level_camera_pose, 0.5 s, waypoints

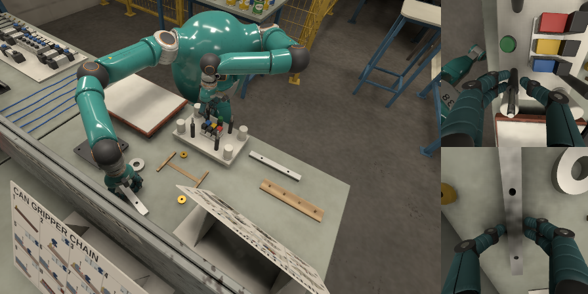R -262 747 365, -1 100 1, 71 0 70, 31, tips 0 -24 145, 12 24 146, -12 24 146. L 3 676 710, 1 100 3, -53 3 -85, 16, tips 0 17 145, 12 -15 146, -12 -17 147. Base. Camera 765, 7 79 61, 100 -8 0
R434687341499600501571500570031t500500500i500500500m500500500 L501669428501600503447503415016t500500500i500500500m500500500 B500500500

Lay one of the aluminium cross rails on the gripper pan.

R434687341499600501571500570025t500507501i500493500m500494500 L501668428501600503447502415032t500511500i500488500m500489500
